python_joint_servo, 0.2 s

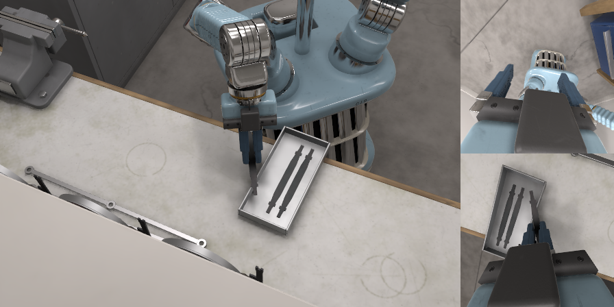R joints 28 20 51 48 -48 98 16, 542 -391 956, 39 -12 -91, -29 -96 0, 12. L joints -33 13 -11 59 -18 115 15, 425 202 960, 0 0 -100, 0 -100 0, 94. Torso joints 253. Camera 1062 -579 1818, -52 15 -84, 35 94 -5
right.servo_j([0.483, 0.346, 0.889, 0.833, -0.837, 1.709, 0.278])
right.gripper.move(0.012)
left.servo_j([-0.574, 0.226, -0.193, 1.022, -0.313, 2.012, 0.265])
left.gripper.move(0.094)
torso.move(0.253)

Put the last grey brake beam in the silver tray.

right.servo_j([0.372, 0.375, 0.830, 0.812, -0.928, 1.739, 0.470])
right.gripper.move(0.001)
